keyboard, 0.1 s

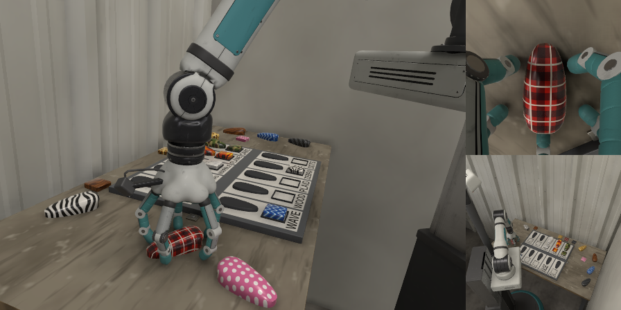R -60 314 471, 0 100 0, 33 0 94, 89, tips 0 -53 147, 51 -16 146, 31 43 147, -31 43 147, -50 -16 147. Base. Camera 330, 3 31 95, 100 -9 0

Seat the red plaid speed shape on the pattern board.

> f1 w1
